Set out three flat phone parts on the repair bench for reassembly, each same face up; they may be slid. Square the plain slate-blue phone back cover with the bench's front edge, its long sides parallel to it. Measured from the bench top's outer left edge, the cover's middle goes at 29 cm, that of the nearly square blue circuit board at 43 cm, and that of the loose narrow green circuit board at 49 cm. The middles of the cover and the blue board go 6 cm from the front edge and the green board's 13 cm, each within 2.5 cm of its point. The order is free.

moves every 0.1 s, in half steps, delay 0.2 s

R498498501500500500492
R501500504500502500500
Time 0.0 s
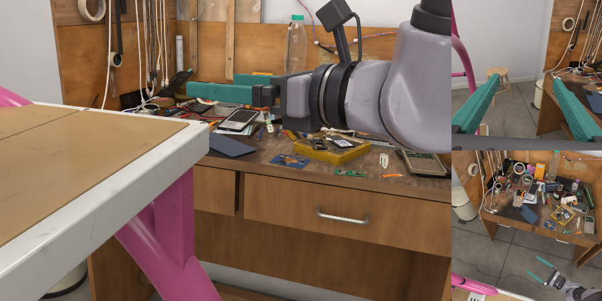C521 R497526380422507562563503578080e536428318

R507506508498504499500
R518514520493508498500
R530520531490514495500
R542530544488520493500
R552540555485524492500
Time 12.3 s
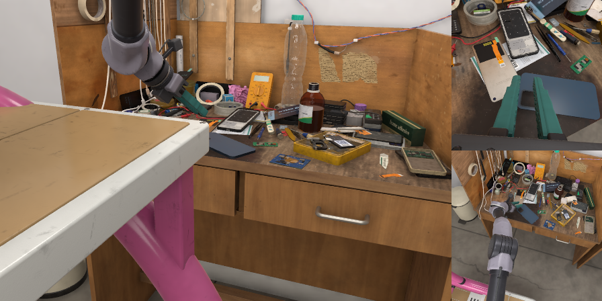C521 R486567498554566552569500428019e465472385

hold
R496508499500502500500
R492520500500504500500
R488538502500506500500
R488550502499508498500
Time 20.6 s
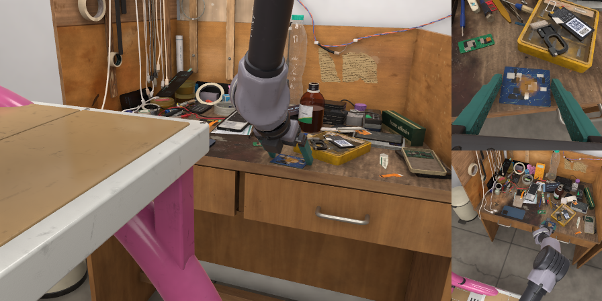C521 R538583463536569563587500450074e512462364

hold
hold
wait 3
R490492503
R481488508500498500500
R465486517500494500500
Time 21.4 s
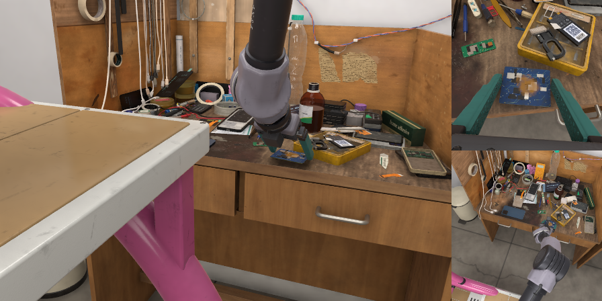C521 R538580463536569563587500450074e512459364

R451488525500492500500
R434492537500488500500e462498526
R419496543500486500500
R415502544499486498500
R423508542500488500500
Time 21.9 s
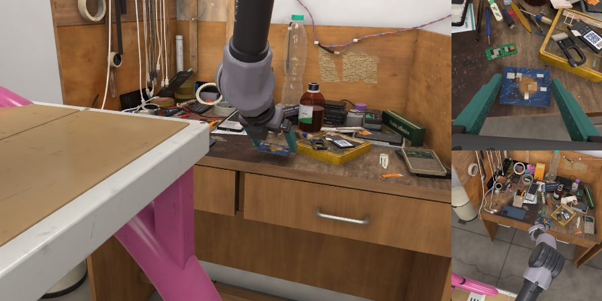C521 R527578469532569565590500456074e506457367

R435512534500490500500
R451514525502492499500
R469514515502494499500
R485512506
R494506502
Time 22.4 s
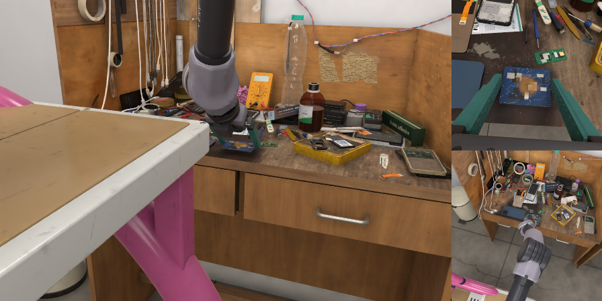C521 R509581479525569568594500465074e496462374

R498504499500500500510
hold
hold
R498498499
hold
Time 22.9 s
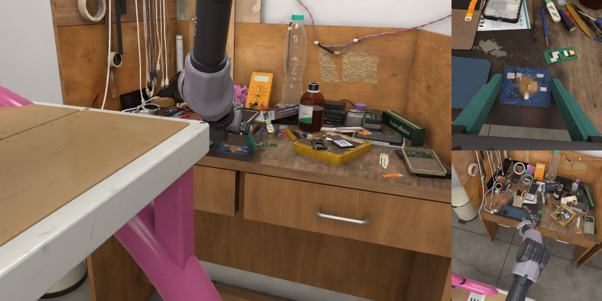C521 R507583480524569568594500466074e495465374

hold
R499488498
R499476496
R498466492
R493462483
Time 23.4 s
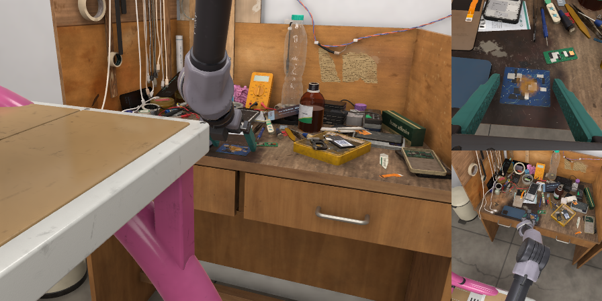C521 R507582480524569568594500466080e495464374

R487450464e507438483
R482438447
R480438441
R485448444
R484458455
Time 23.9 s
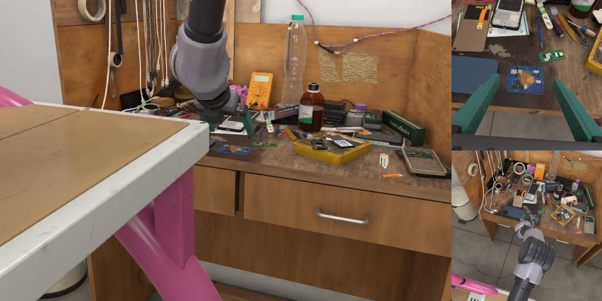C521 R505571473524569568594500466080e498450370

R489468464
R491478476
R495486485
R496492493
hold
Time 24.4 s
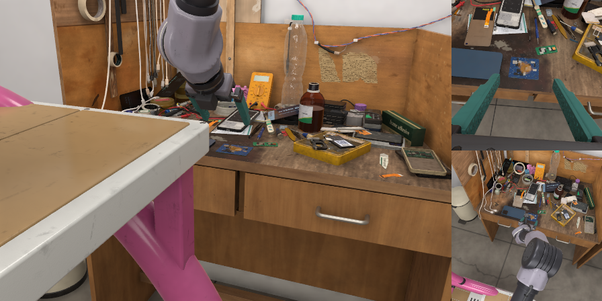C521 R502561462524569568594500466080e501438364

hold
hold
hold
R499498498
hold
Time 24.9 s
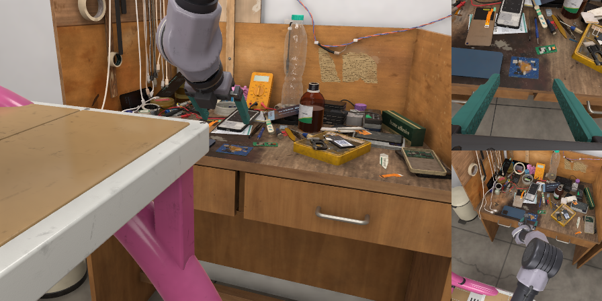C521 R501560461524569568594500466080e501437363

hold
hold
hold
hold
hold
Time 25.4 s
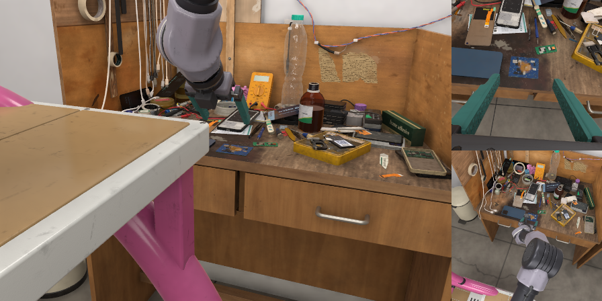C521 R502560461524569568594500466080e501437363

done
